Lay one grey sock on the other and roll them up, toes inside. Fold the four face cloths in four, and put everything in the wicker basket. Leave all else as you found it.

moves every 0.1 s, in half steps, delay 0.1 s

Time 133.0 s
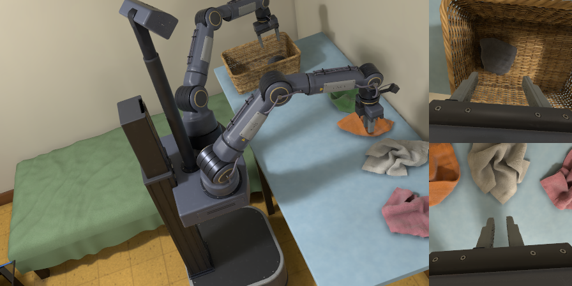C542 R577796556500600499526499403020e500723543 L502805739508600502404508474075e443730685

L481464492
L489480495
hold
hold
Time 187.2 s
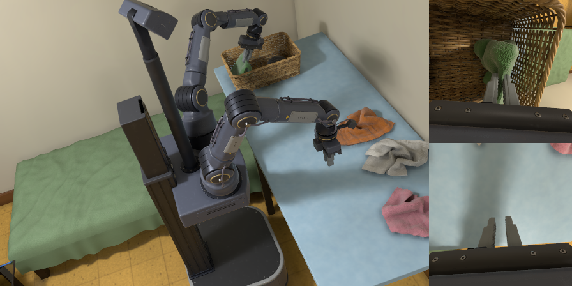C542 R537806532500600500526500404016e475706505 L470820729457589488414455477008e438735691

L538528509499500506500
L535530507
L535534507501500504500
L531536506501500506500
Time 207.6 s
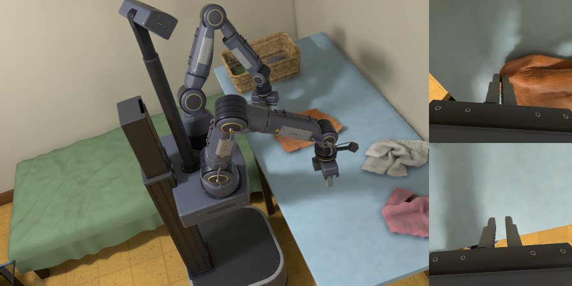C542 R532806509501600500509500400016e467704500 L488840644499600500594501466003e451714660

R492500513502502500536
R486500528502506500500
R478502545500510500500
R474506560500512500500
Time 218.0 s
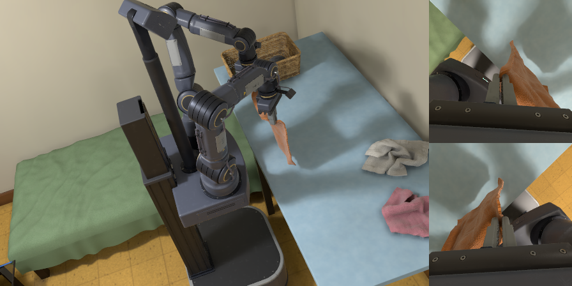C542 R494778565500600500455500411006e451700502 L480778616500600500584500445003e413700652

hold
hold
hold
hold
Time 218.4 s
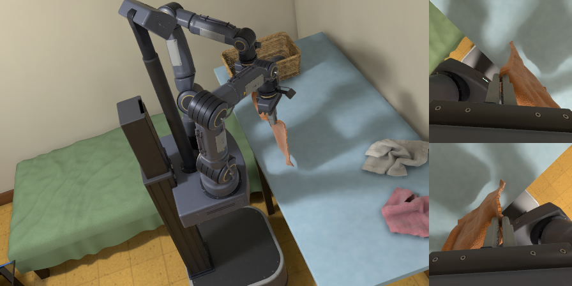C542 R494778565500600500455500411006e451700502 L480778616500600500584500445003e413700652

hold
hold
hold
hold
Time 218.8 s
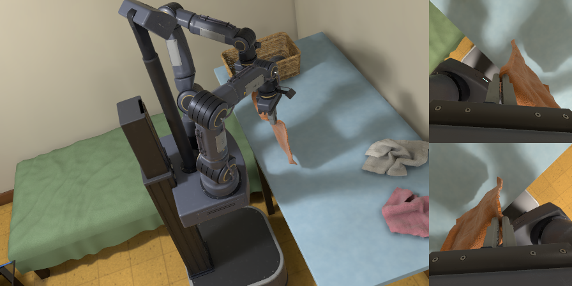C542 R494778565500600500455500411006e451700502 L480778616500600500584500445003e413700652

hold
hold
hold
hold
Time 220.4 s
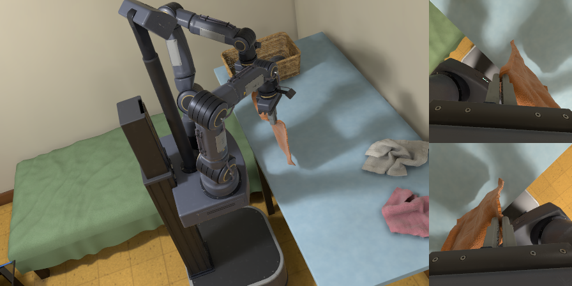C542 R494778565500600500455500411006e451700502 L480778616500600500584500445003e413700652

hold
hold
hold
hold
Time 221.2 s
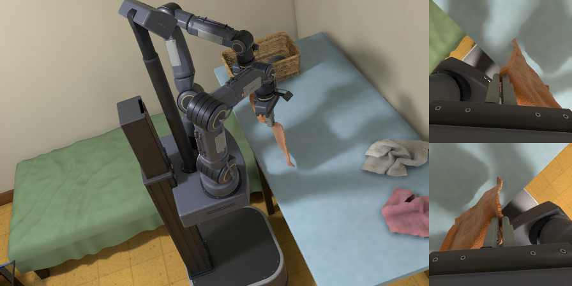C542 R491780564500600500455500411006e450700501 L477780615500600500584500445003e411700651

R489526495 L490528497
R521524503 L521524505
R550524514 L550524516
R569522519 L569522519
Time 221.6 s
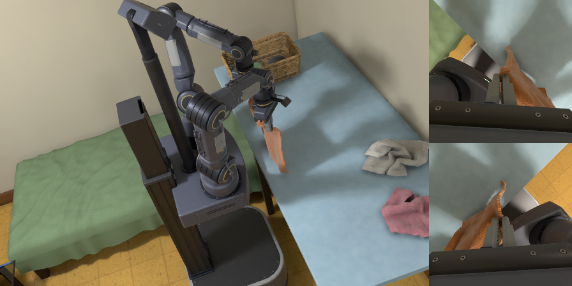C542 R491786563500600500455500411006e450700501 L477786615500600500584500445003e412700651

R573522521 L573524521502500500500
R569526519 L569526519
R563530516 L561530518
R556534513 L554534515e562518510
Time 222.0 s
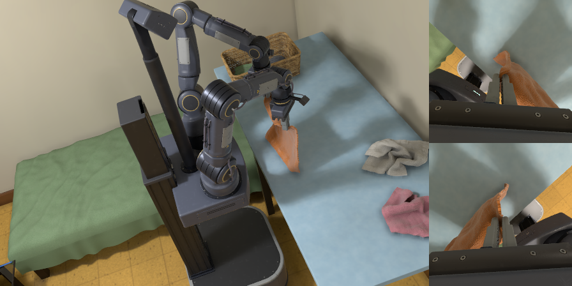C542 R506791568499600499455499411006e461699512 L493791619500600501584501446003e427702652

R552538513 L552538513
R550540514 L552540513
R550542514 L550542514
R550542512 L548544514
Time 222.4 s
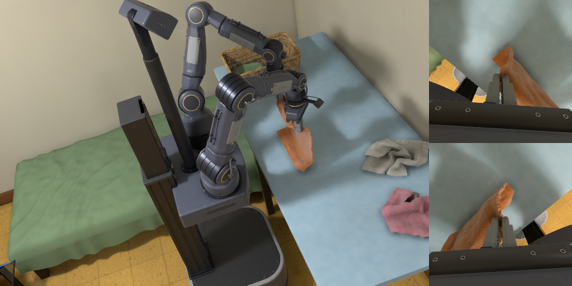C542 R518800571500600499455499411006e471702520 L504800622500600501584501446003e440706654

R550544512 L548544514
R548544514 L548542514
R548544514 L548544514
R546542512 L546544514
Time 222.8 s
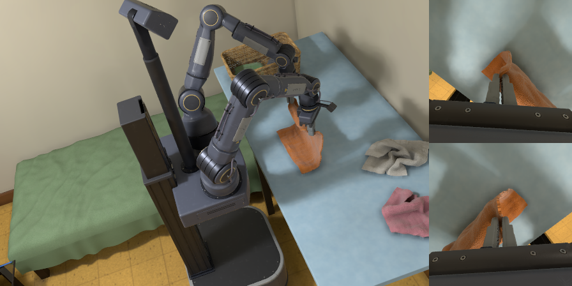C542 R529810574499600499455499411006e481706528 L515810625500600501584500446003e452711654

R546544512 L546544512
R546546512 L546546512
R542542511 L542542511
R535536507 L534536510
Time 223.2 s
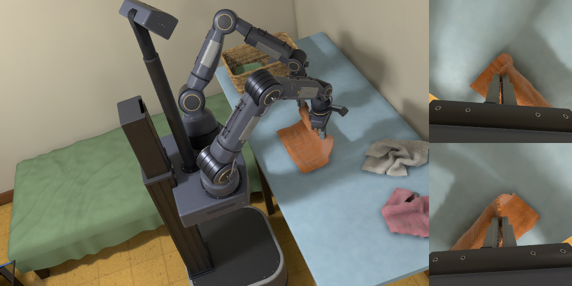C542 R540820577500600499455499411006e491713534 L526820628500600501584501446003e463719654

R525526505 L525526507
R517518504 L517518504
R508508501500500498500 L506508503
R502502500 L500502502
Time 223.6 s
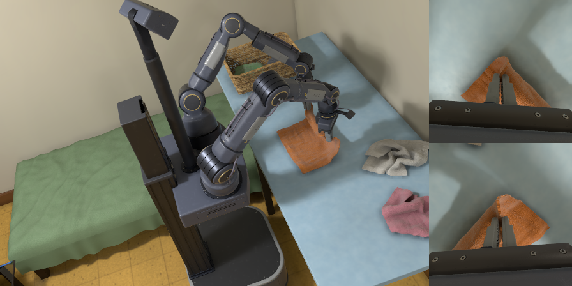C542 R545825578500600500455499411006e497719538 L531825629500600501584500445003e469724654

hold
hold
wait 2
R495496493502500500500 L493494491498500498500
R490492487506498497500 L488490483496500497500
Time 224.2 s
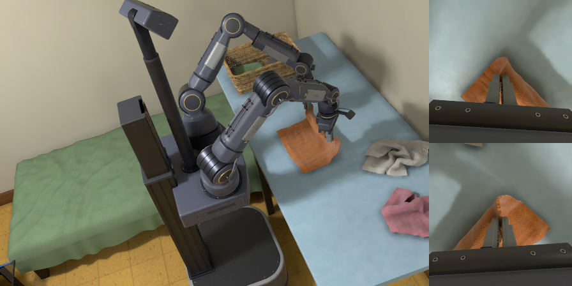C542 R545825578500600500455500411006e497719538 L531825630500600500584500446003e469724654

R483488478509496495500 L480488474495498491500
R477488475513496494500 L472490471492496489500
R469496478517498494500e483480446 L464496474490498483500
R461504481521498491500 L457504481487498479500e458478522
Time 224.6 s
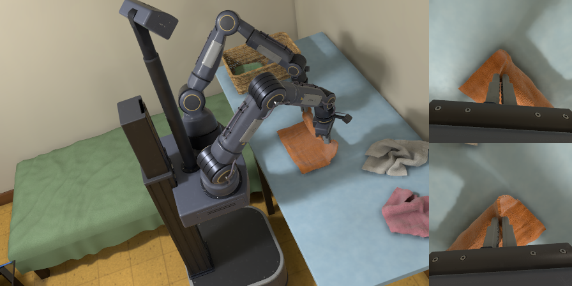C542 R541823574504600508457509410006e493715531 L526823624507600496585492447003e465720654

R452514484525500489500 L452514484485500478500
R448520487525500489500 L450520486485500478500
R450524486525500489500 L452524488487500478500
R456524488525500489500 L454526488487500478500
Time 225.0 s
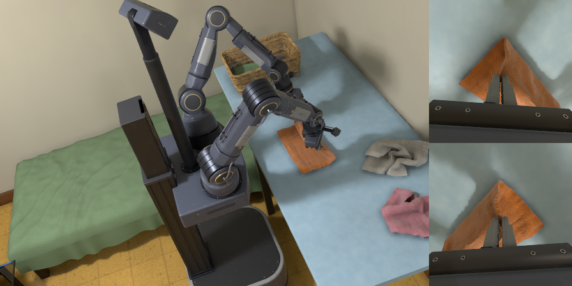C542 R531827570512596525459527413005e489711520 L516827621523596486582473450003e456715658

R462526489525500489500 L460526487485500476500
R462528489525500489500 L464526489485500476500
R466530490524500487500 L466530488485500476500
R471532492526500486500 L470532488485500476500
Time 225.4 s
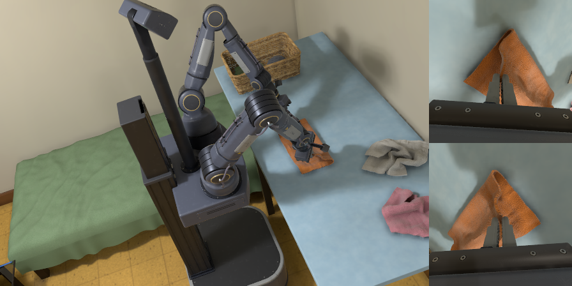C542 R523833568520589542462546420005e489713510 L508833619539589476575454453003e454712654

R477530493523500489500 L479528493487500478500
R481530494521500491500 L484528498489500481500
R488524498517500494500 L488524500492500485500
R492518499511500494500 L494518499492500489500e538530495
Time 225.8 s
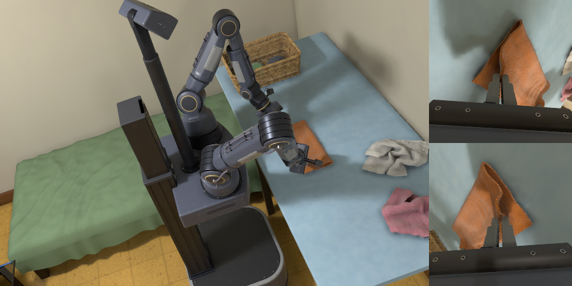C542 R519840567526579555466561429005e496724497 L504840618551580468568439458003e464715643

Le522518495
L498502500
hold
R498500500502500500500 L498500500
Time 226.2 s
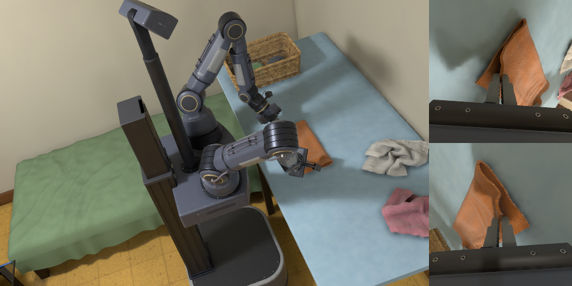C542 R518842566527577558467564430005e499729493 L503842617554577466566436460003e469718642

L498500500500500498500
hold
L498498500
hold
hold
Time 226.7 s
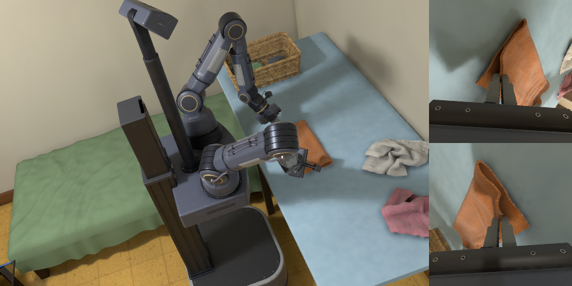C542 R518842566527576558467564431005e499730492 L503842617555577466565436460003e469719642

R498498502
hold
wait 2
R496498501 L496498499
R494498499 L494498499
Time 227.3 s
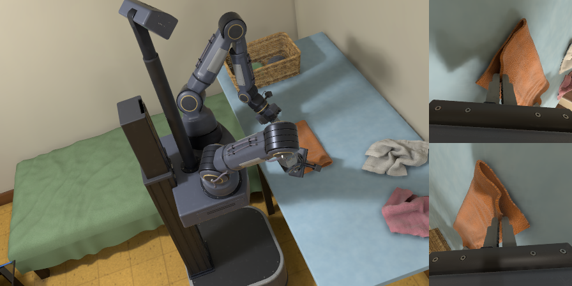C542 R518842567527576558467564431005e499730492 L503842617554577466565436460003e469719642

R492498499 L494500499
R492500499 L494500499
hold
L496498501
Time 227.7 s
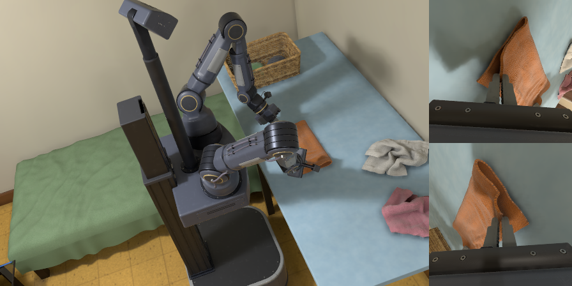C542 R517842566527576558467564431005e499729492 L502842617554577466565436460003e469719641

hold
hold
R498498500500500500511 L498500500500500500513
hold
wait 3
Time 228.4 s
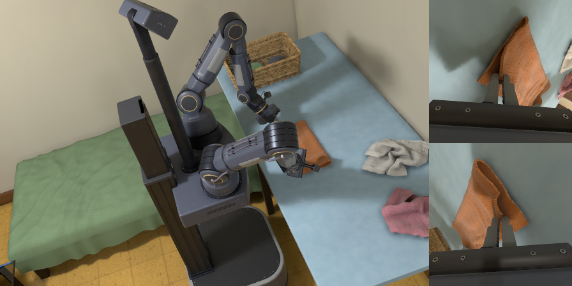C542 R517842566527577558467564431007e499729493 L502842617554577466565436460013e469719641

hold
hold
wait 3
R495492493 L490490503
R490482485 L481482509
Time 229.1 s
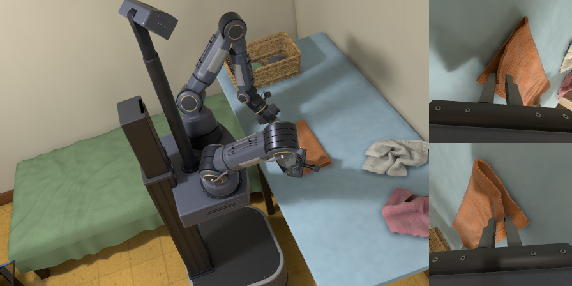C542 R517842566527576558467564431016e499729492 L502842617554577466565436460016e469719641

R485472476 L474472514
R484464472498500500500 L472464516500500502500
R492456469490496503500 L477454511505506507500
R499454474484490504500 L489454506510514513500
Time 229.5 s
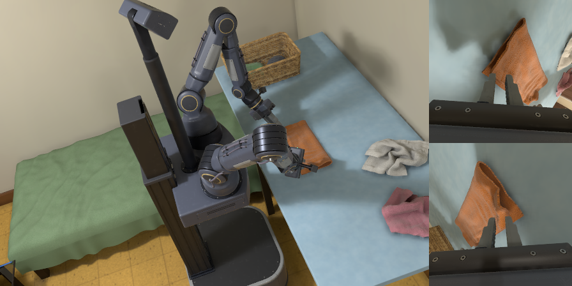C542 R514835561527578557467563430016e491725487 L497835620553578466566437459016e461713645

R504464481484490504500 L497464504510514513500
R504474487488492504500 L499474506507508509500
R505482493492494503500 L496480503505508507500
R503482494492496503500 L498480502507506505500
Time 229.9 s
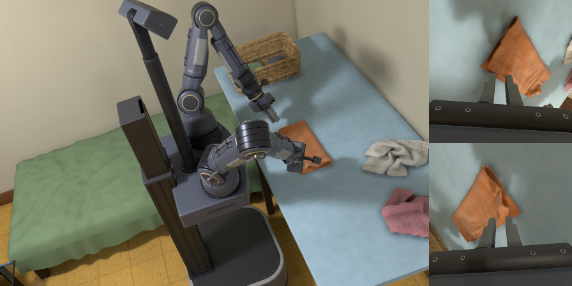C542 R515828557521584551470555422016e480718485 L496828621544584467567445450016e445706652

R503482494492496503500 L504480503506506503500
R505482491492494503500 L502480502505508505500e490480455
R507480489488494504500 L500480500505510509500e492476437
R510476487486492504500 L496480501508510513500e496476422
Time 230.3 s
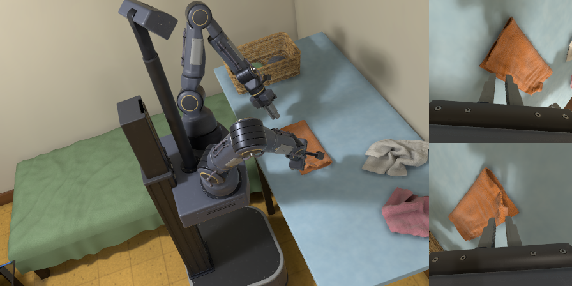C542 R517825555517587546472549418016e477716486 L497824621539587469566450444016e439704650

R510474487487490506500e490494499 L496478503510510515500e502478405
R514472480485488506500e492496499 L500478502514514514500e506484392
R518470471480484505500e492494503 L504478501516518512500e511494386
R524470467480480501500 L510482497515520510500e516504389
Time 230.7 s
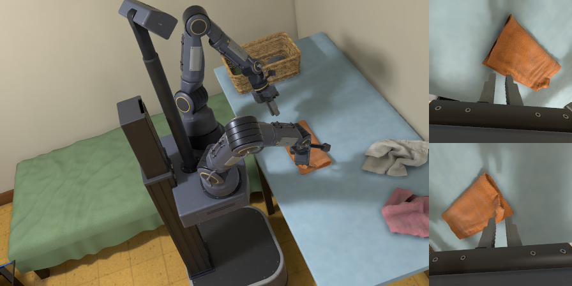C542 R520819551510592537477538411016e474713486 L497819622527592473564462434016e439700631

R527470462482478500500 L515484488515522510500e519512399
R531472458482476500500 L521486477517524510500e519520399
R534472453482474500500 L526488466517524510500e518528395
R538474449480474501500 L531490458515522508500e518538391
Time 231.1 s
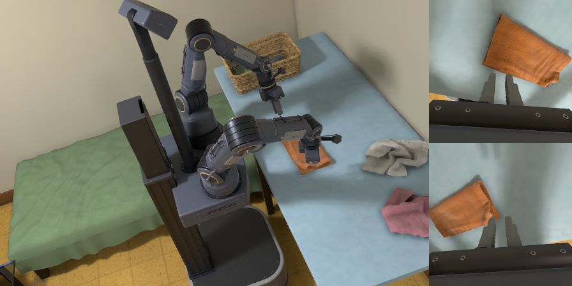C542 R526813543504597525492525404016e473713487 L501816618516597481555475420016e442702609

R541476444480476499500 L534490451515522508500e518548391
R543480442482476498500 L539492444515522508500e518560391
R546482439482476500500 L542494438515522508500e518572391
R546486439482478500500 L542496438513522508500e515580401
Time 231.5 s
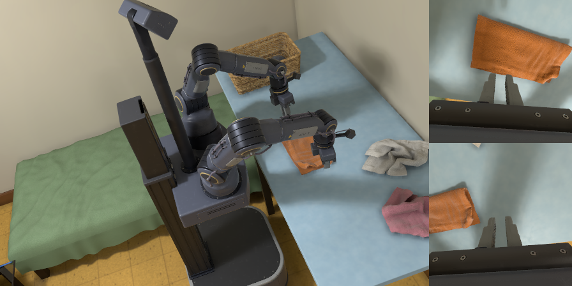C542 R535809531501599512511512401016e475715486 L509814607507599491542489410016e446712585

R543488446484480498500 L539496442511520509500e515580415
R532492455488484500500 L532498451509516507500e514570436
R522494469490490499500 L522500465506510503500e508552457
R514496482494494499500 L512500480504506501500e507534475
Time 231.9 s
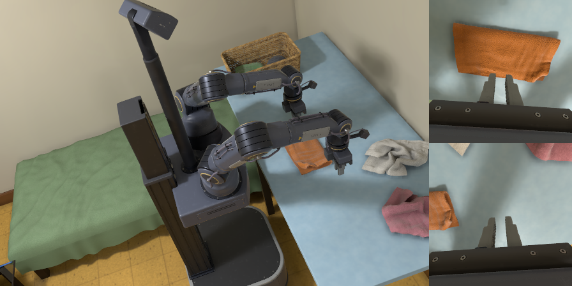C542 R544807519499600502524502403016e480718485 L517814595500600499530499405016e449728566

R505496493
L500498500
hold
hold
hold
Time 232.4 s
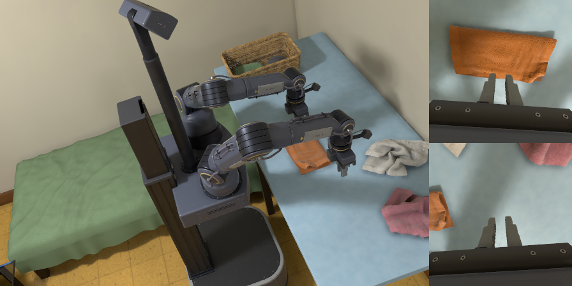C542 R546806518500600500526500403016e481718485 L518814593500600500528500404016e449732563

hold
L497498504
hold
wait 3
L500500498498500498500
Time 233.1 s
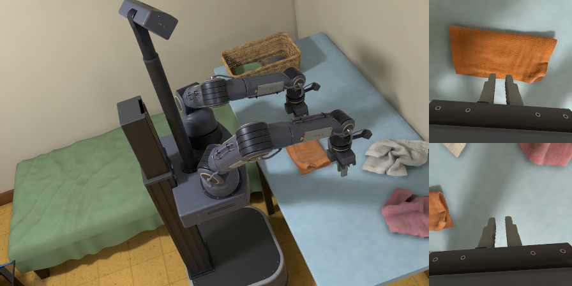C542 R546806518500600500526500403016e481718485 L518814594500600500528500404016e449732563

L505506491494502497500
L509512479487506494500
L516516468480508488500
L520518455474510485500
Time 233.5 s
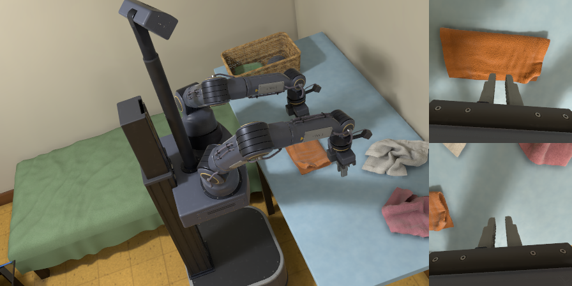C542 R546806518500600500526500403016e481718485 L520816590503600493525493404016e450731564

L527518446469510482500
L532514437465508476500e513472537
L536508433462504473500e514468543
L538498433464500470500e512468545
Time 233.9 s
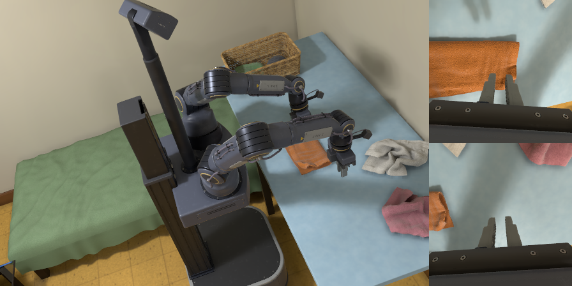C542 R546807518500600500526500403016e480718485 L526820578516594470516468407016e453727570

L538492436466494468500e512468549
L537484445467488466500e513466553
L535484457475484467500e514468557
L529494474490484473500e518472560
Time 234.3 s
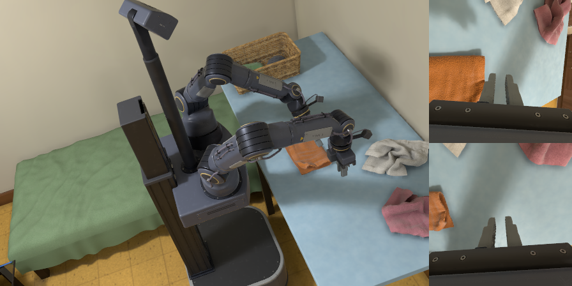C542 R546806518500600500526500403016e480718485 L535818565539578450510443419016e455720580

L521510491505488479500e522482560
L511526505522494483500e525490555
L502534512533500488500e529496553
L494530515537504493500e529498549
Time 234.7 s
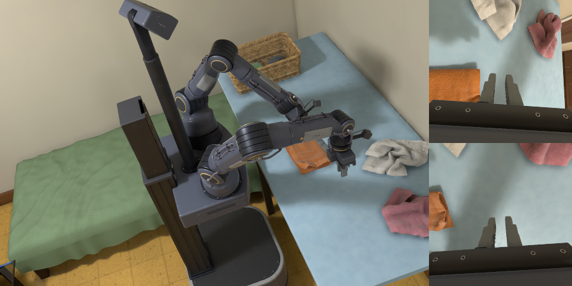C542 R546807518500600500526500403016e480719485 L539822563553574460508448415016e460716592

L488526518540508499500e527502551
L485518524541506503500e525502553
L487510538537502507500e526504559
L483506555530494514500e527506565
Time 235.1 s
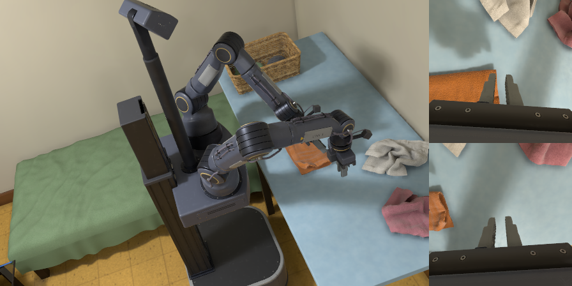C542 R545807518500600500526500403016e480718485 L537827567553583480504475403016e465716603

L483502569525486521500e526508571
L480502577518482530500e524510572
L472500576513480535500e519510570
L462498565507482535500
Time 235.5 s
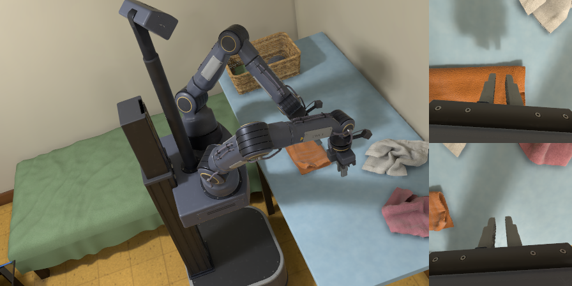C542 R546806518500600500526500403016e480719485 L534827582538593499517492402016e470717617

L456494552503488536500
L459490538498492534500
L461488527498494531500
L466488521497498525500
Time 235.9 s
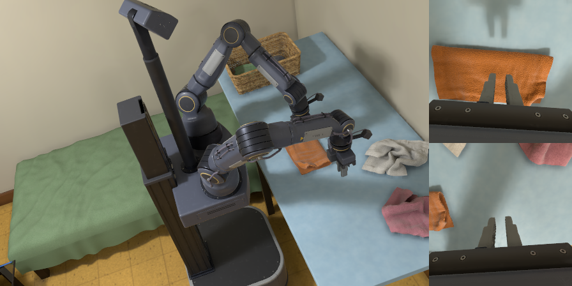C542 R545806518500600500526500403016e480718485 L526826592513599503526499403016e472719630

L474488514494500519500
L481492509496500513500
L489496506
L494498503
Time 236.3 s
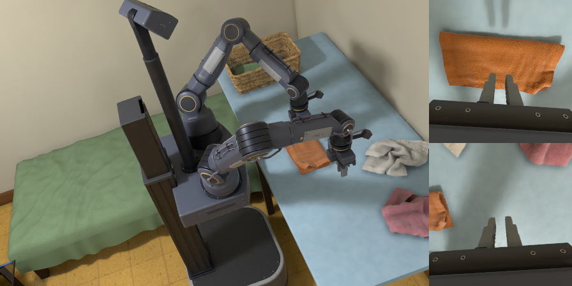C542 R546806518500600500526500403016e480718484 L521824594500600500526500404016e472720635

hold
hold
L498512500500498500540
L498526500500498500540
L496544501500500500540
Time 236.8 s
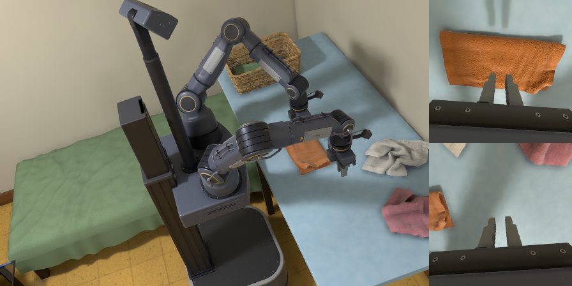C542 R545806518500600500526500403016e480718485 L521825594500600500527500404016e472720635

L498556500498500500540
L498560502498500500540
L498560502500500500534
L496548501e524530495
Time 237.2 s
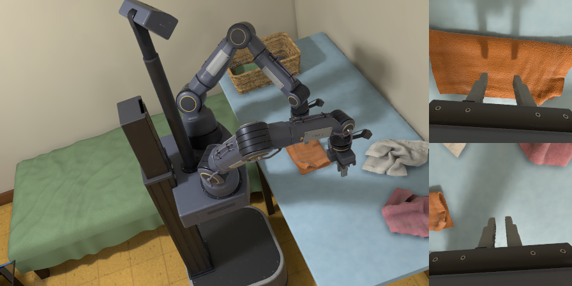C542 R546806518500600500526500403016e480718485 L521836594500600500527500404050e477725633

L498532500e518522498
L498518500
hold
hold
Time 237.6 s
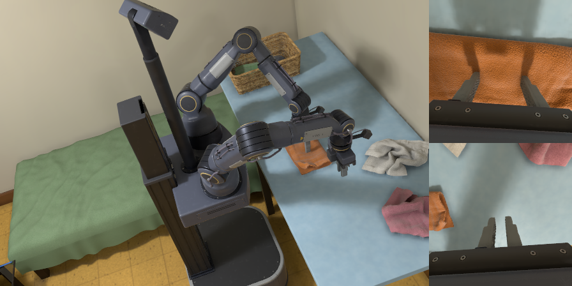C542 R546806518500600500526500403016e480718485 L520844594499600500527500404070e481729632

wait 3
L498500502
L498502502
L498504500
L498504500
L498504502
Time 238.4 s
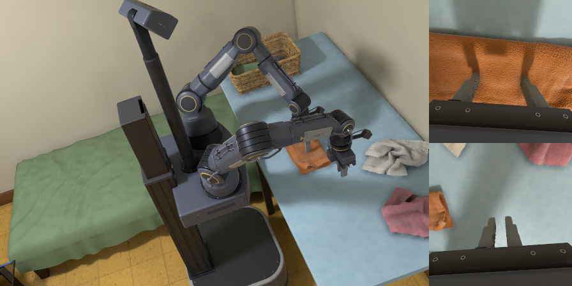C542 R545806518500600500526500403016e480718485 L520844594500600500527500404070e481730632

hold
L498504500
hold
hold
L498504502500500500493
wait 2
L496506501500500500493
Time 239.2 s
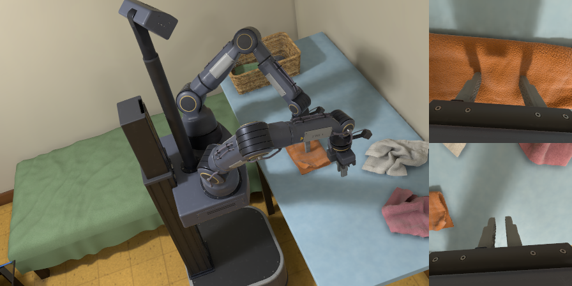C542 R545806518500600500526500403016e480718484 L521845594500600500527500404063e481730632

hold
L496506503500500500493
hold
L496504503500500500493
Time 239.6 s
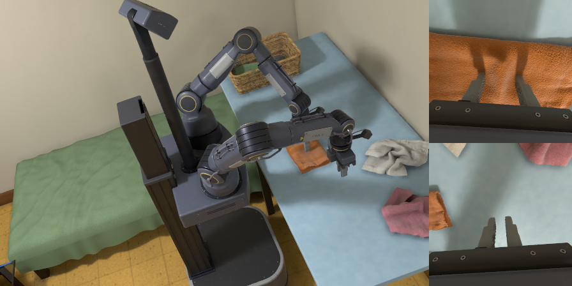C542 R545806518500600500526500403016e480718484 L521845594500600500527500404051e481730632

hold
L496506503500500500493
hold
L496506503500500500493
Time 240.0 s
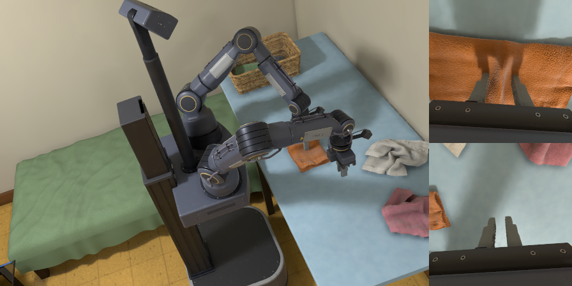C542 R545806518500600500526500403016e480718484 L521845594500600500527500404038e481730632

hold
L496506503500500502493
hold
L496506503500500500493
